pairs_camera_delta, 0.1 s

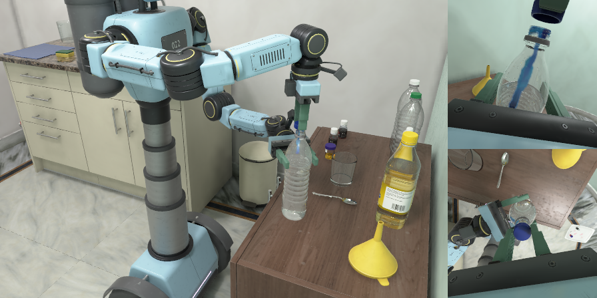R 199 -70 984, 1 88 48, 8 48 -87, 31. L 206 35 1020, 18 47 -87, -98 10 -15, 70. Camera 1505, -2 -88 -47

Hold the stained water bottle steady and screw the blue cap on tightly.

R: position x=+2 y=+4 z=+3 rotation rx=+0.0 ry=+1.1 rz=+0.6 grip=-5 | L: position x=+1 y=+1 z=+1 rotation rx=+0.1 ry=+0.0 rz=-0.1 grip=-2
